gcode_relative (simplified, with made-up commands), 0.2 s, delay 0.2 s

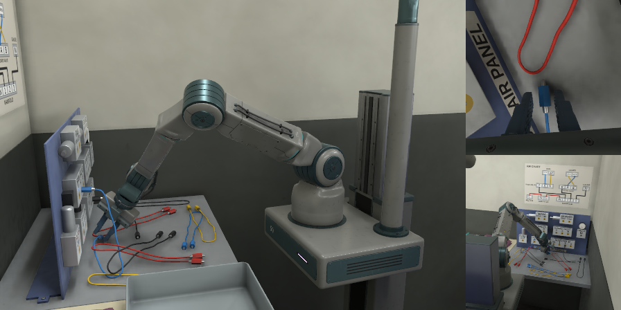R 646 -249 25, 54 -23 -81, -70 40 -59, 26. Base. Camera 648 1034 555, -30 -92 -23, -95 31 -1

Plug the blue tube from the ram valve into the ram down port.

G91 G1 X0.0 Y0.0 Z0.0 A0.0 B0.0 C0.0 S0.3
